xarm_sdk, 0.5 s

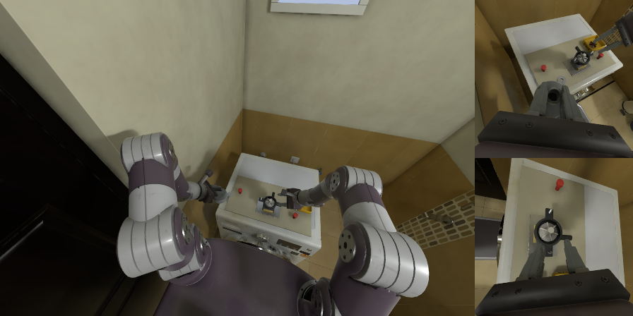R 453 -71 146, 25 50 -83, 90 20 39, 40. L 344 224 248, 56 -40 -72, -57 -82 1, 27. Base. Camera -6 26 918, 64 21 -74, 31 -95 0
right.set_servo_cartesian([453.2, -71.1, 145.7, 155.0, -23.8, 113.1])
right.set_gripper_position(363)
left.set_servo_cartesian([344.5, 224.2, 247.8, 179.5, -43.8, -34.7])
left.set_gripper_position(241)
base.move(0.0, 0.0, 0.0)

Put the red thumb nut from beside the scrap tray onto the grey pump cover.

right.set_servo_cartesian([446.9, -132.7, 143.4, 161.8, 2.7, 163.8])
right.set_gripper_position(390)
left.set_servo_cartesian([344.4, 224.4, 247.9, 179.5, -43.8, -34.7])
left.set_gripper_position(152)
base.move(0.1, 0.0, 0.0)
